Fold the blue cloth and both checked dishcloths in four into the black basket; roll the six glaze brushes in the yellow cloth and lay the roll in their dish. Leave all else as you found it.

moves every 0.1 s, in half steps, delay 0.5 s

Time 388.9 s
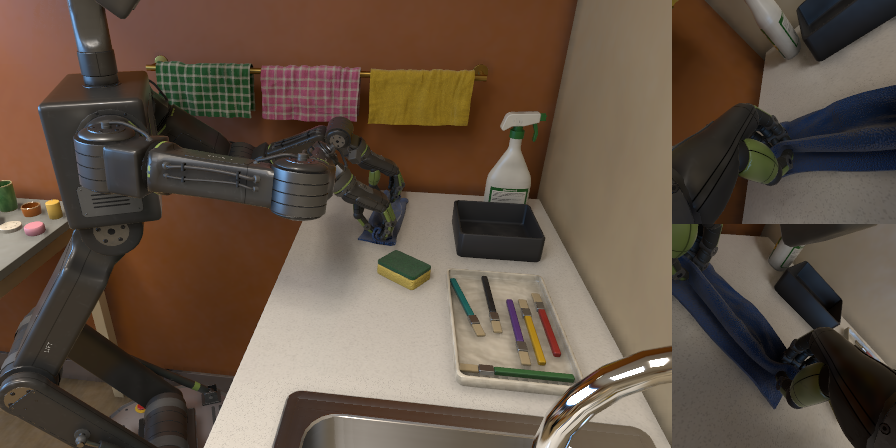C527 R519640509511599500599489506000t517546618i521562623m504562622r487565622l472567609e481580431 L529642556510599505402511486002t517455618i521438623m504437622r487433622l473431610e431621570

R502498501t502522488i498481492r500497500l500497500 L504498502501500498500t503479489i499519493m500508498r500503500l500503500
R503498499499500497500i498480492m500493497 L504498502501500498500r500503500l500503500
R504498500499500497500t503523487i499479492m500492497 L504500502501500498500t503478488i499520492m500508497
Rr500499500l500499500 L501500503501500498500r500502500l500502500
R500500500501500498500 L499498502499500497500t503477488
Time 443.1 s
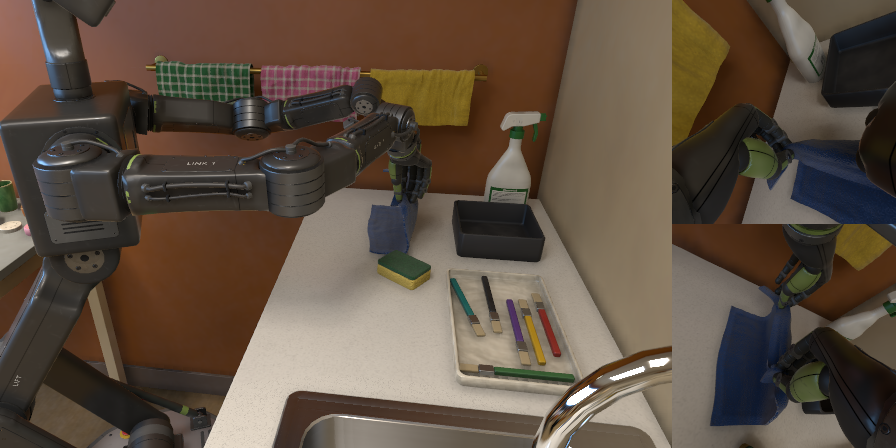C527 R533615504500600500549500587000t518545623i521560627m504553625r488548622l473549609e480572420 L537616538500600500414500449000t516456622i519440625m504443624r487446622l472444609e444585548

R479514502500500504500 L476514504499500506500e492506512
R478514501500500504500 L474514504500500504500e493506515
R477514503501500507500 L472516503500500504500
R474518504 L472518503502500505500
R472518503500500504500 L474516504502500505500
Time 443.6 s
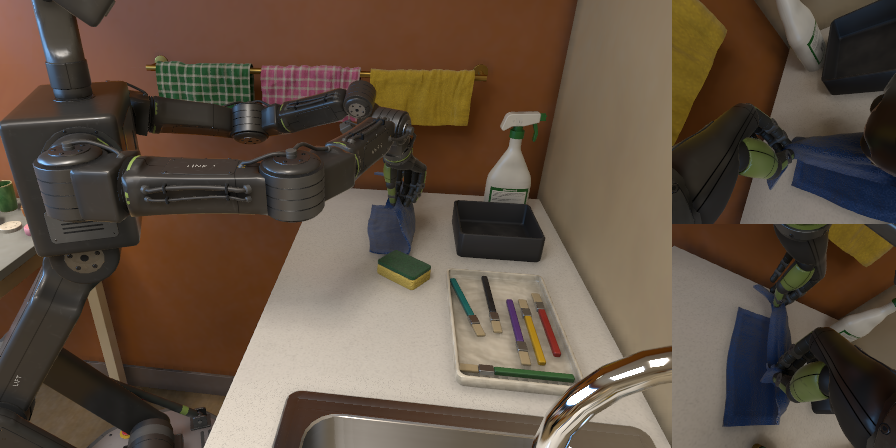C527 R529618505497600501549501587000t518545623i521560627m504553625r488548622l473549609e480573419 L532619540497600500414498449000t516456622i519440625m504443624r487446622l472444609e442589552

R475518502500500504500 L479518503499500506500
R482520501502500505500 L481520502499500506500
R487524500501500507500 L488522501501500507500
R491524500500500509500 L494524499501500507500
R496524498500500509500e499510511 L498524499501500507500
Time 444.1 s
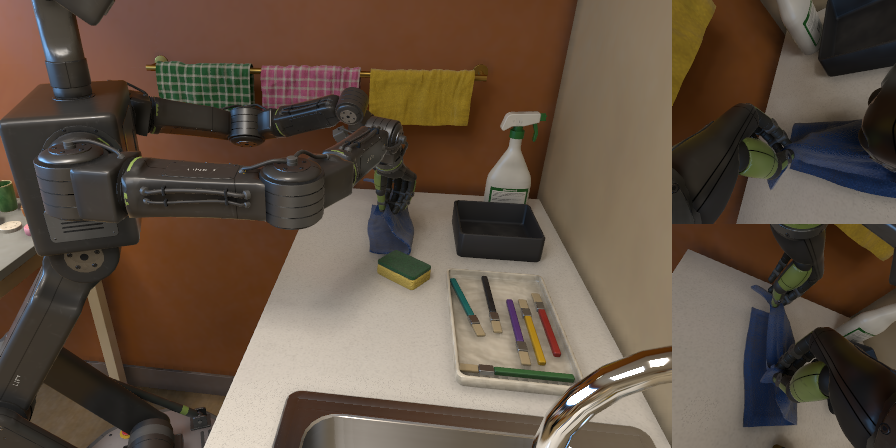C527 R523623506491600501549503587000t518545623i521560627m504553625r488548622l473549609e480575417 L525624541492600501414493449000t516456622i519440625m504443624r487446622l472444609e439592557

R501524498501500507500 L500524500501500507500
R508522497 L507522499
R514518498 L514518498
R510508498 L510508498500500500500
R501502498 L503500499
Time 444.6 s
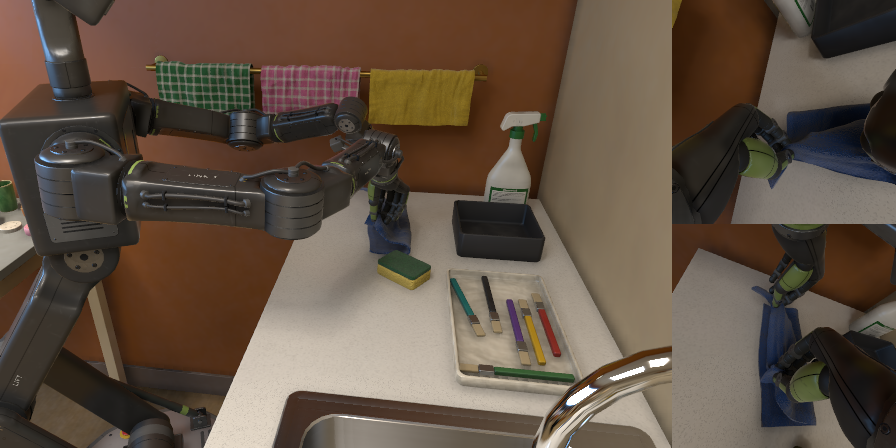C527 R519630506485599502549506587000t518545623i521560627m504553625r488548622l473549609e480579417 L522631541485599501415488449000t516456622i519440625m504443624r487446622l472444609e438595557

hold
hold
R491498500 L492498503501500498500
R487500500499500497500 L488500503
R485500500498500495500 L485502504499500497500
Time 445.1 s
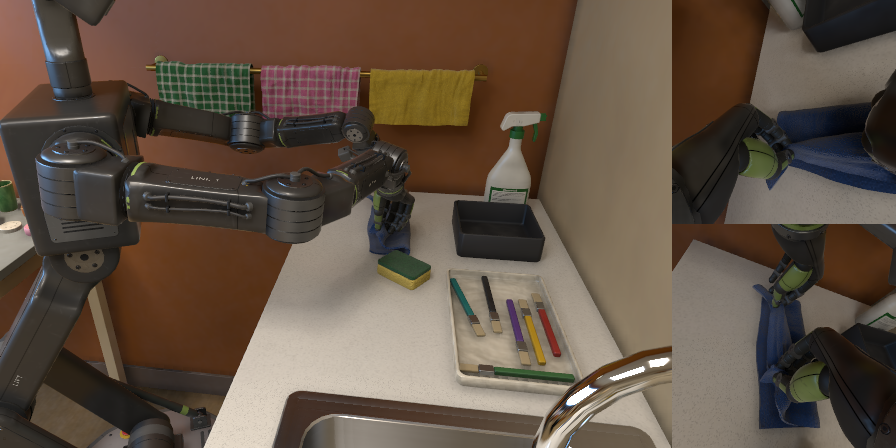C527 R522635506482598503548506587000t518545623i521560627m504553625r488548622l473549609e479582419 L524636541482598502415486449000t516456622i519440625m504443624r487446622l472444609e439595553

R485498500 L485500504500500496500
R485498500499502497500 L487500505500498496500
R487500500499500497500 L489500504
R492500498499500497500 L492500503501500498500
hold
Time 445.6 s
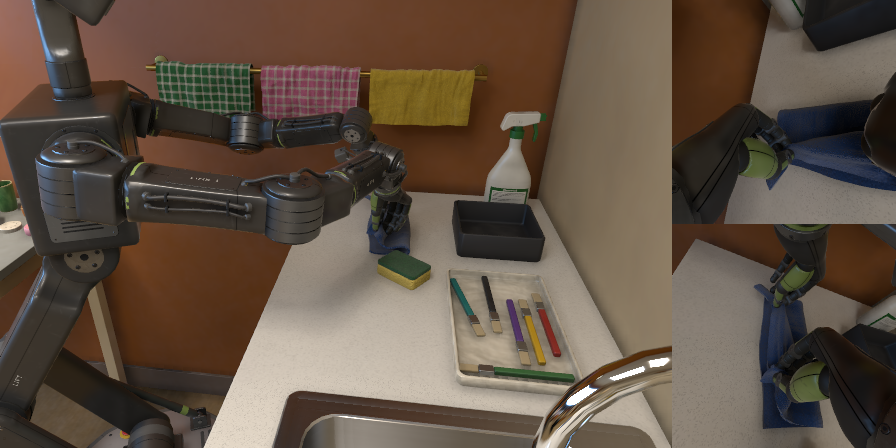C527 R520635506484599502548506587000t518545623i521560627m504553625r488548622l473549609e479582418 L523636541484599502415487449000t516456622i519440625m504443624r487446622l472444609e439596554

hold
hold
Rt502527485i499476490m501492496r500502500l499502500 Lt503473485i501519492m501506497r500498500l500499500
Rt499507496i500492496m500504499r500508500l497512501 Lt501493495i501506497m500497499r500490501l499491501
Rt498482502i501509499m500515500r499526502l498519501 Lt498517502i501490500m500486501r500483500l499486501
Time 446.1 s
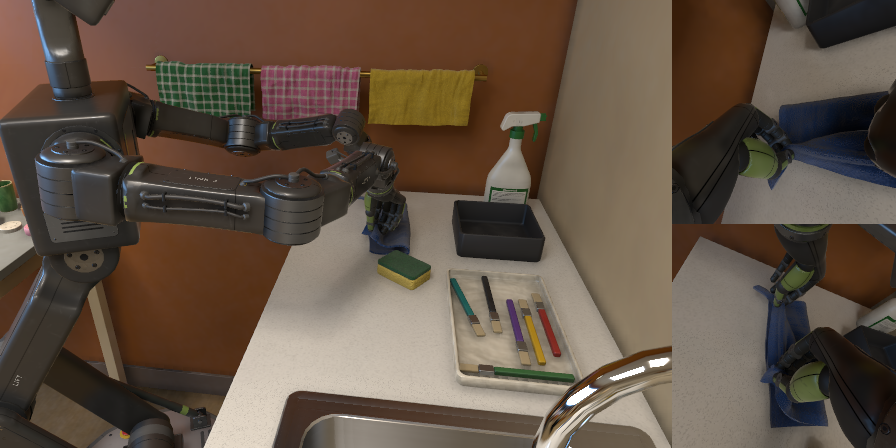C527 R518635506486599502549505587000t518545623i521560627m504553625r488548622l473549609e479581416 L521637542487599502415490449000t516456622i519440625m504443624r487446622l472444609e436599558

Rt497473502i501515498m500520500r500528501l500523500 Lt497525502i500485500m500485501r500482500l500485500
Rt497471502i500515499m500520500r500518499 Lt498527502i501484500m500486501
Rt499486500i500512499m500513500l502509499 Lt499514500i500492500m500493500r500494500l501492499
Rt500496500i500505500m500505500l501504499 Lt500504500i500498500m500497500
Rt500501500i500499500m500499500
L496498498
Ri500497500m500498500 Ll500499500
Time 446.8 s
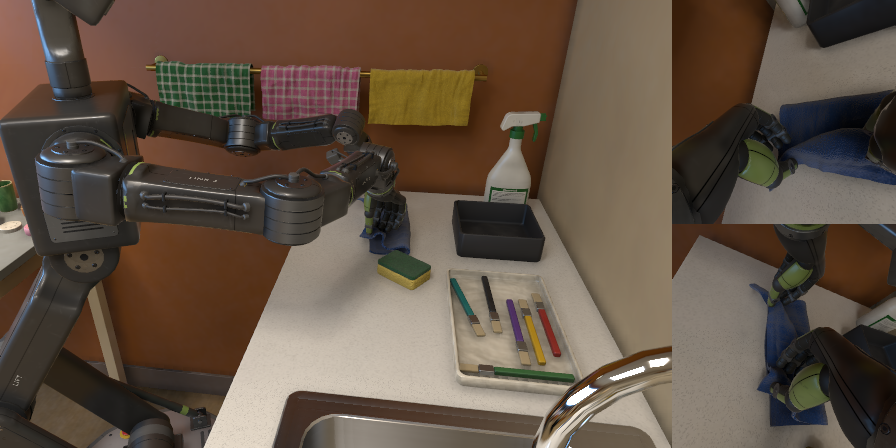C527 R518636506486599502549505587029t515526624i521571625m504570625r487574623l471572610e479581416 L521637542487599502415490448030t515474624i521429625m504429625r487428622l472429610e436599558

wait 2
R495476496502498496500 L496478505499500497500
R493456490502496490500 L496456509499500493500
R493448486503494488500 L494448508498500490500
R493452486502494490500 L489450504500502491500
R496454485499494493500 L488452503501504494500
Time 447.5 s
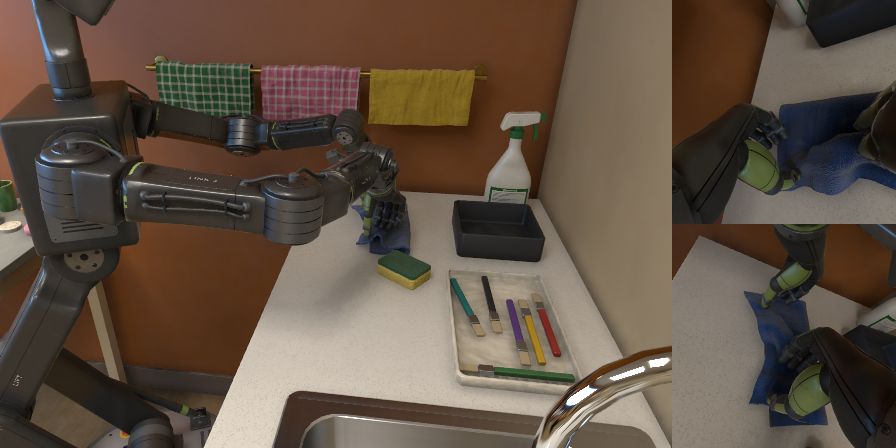C527 R518635506486599502549505587042t515518624i521575625m504576625r487576621l472578609e479581416 L521637542486599502415490448042t515482624i521425625m504424625r487425622l473422609e436599558

R497456483498492495500e500474491 L487454500500504496500e497482516
R499458482498492495500 L482454501500504496500
R499458482498494495500 L478454501502504496500
R498460481498492495500 L475452497502504496500
R498464479498492495500 L473456496500504496500
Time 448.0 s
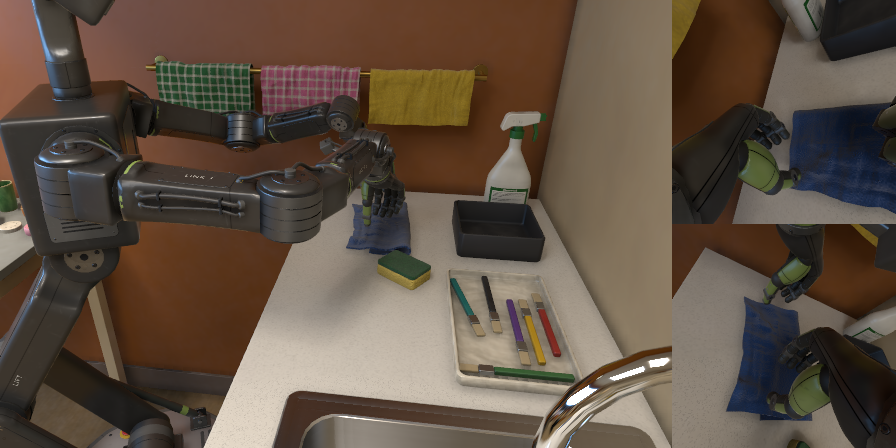C527 R517626504494600503546500589042t515518624i521575625m504575625r487576621l472578609e479577411 L520628543492600502414494449042t515482624i521425625m504424625r487425622l473422609e435597562

R498478486 L482474496
R497492497
hold
hold
R498498499
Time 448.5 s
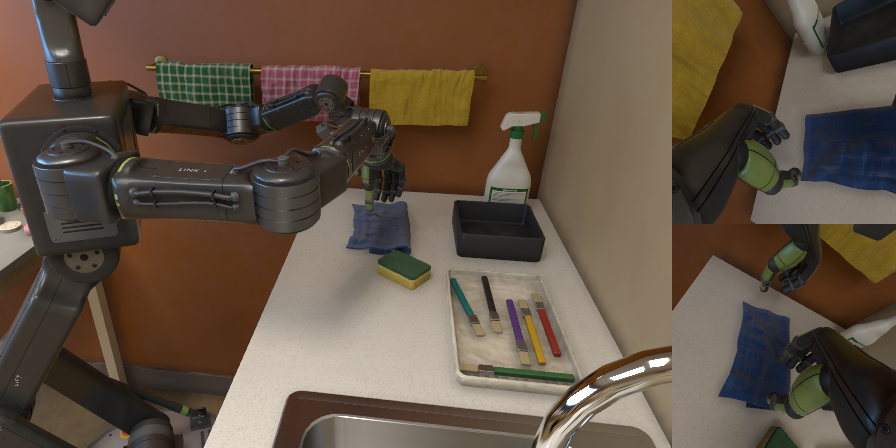C527 R518615499499600501539499592042t515518624i521575625m504575625r487576621l472578609e479571406 L516615543497600503412498452042t515482624i521425625m504424625r487425622l473422609e433593567

hold
R496498500500506500500t500503500i500499500r500498500l500498500 L496498500501502498500t500496500i500501500r500501500l500502500
R493500501500520500500t501513498i500494499m500497500 L497500501501504498500t501488498i500505499m500503499
R491502500501530498500t500505499i500498500m500499500 L499504502501506498500t500495499i500502500m500501500l500501500
R491504500501530498500t501513497i500493499m500496499 L499508502501506498500t501488498i500506500m500504500
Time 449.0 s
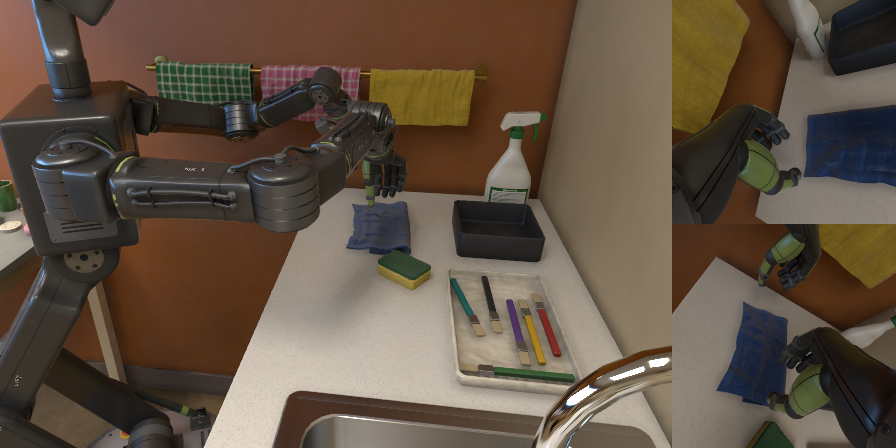C527 R518612497500600500538500593042t515518624i521575625m504575625r487576621l472578609e478570405 L514612543498600502412499453042t515482624i521425625m504424625r487425622l473422609e433593568

R492506503501530498500t500494501i500502500m500500501 L497510501501504498500t500506501i500499501m500500501
R492510503500532500500i500503501m500500501e500486509 L497512503501504498500
R490512502500532500500t499491502e502490514 L498514504499506497500
R490512502499530497500 L498516504498506499500
R492514503501530498500 L499516502500506500500
